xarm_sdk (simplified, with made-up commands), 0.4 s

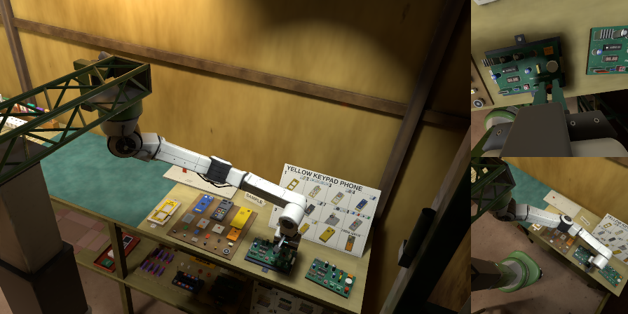R 523 -579 936, 14 1 -99, 4 -100 -1, 14. Base. Camera -507 -770 2084, 76 32 -57, 43 -90 7
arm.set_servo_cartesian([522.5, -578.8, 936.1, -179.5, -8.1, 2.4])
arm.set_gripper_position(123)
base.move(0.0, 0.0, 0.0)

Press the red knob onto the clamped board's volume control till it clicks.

arm.set_servo_cartesian([516.3, -595.1, 914.1, -180.1, -8.5, 2.5])
arm.set_gripper_position(0)
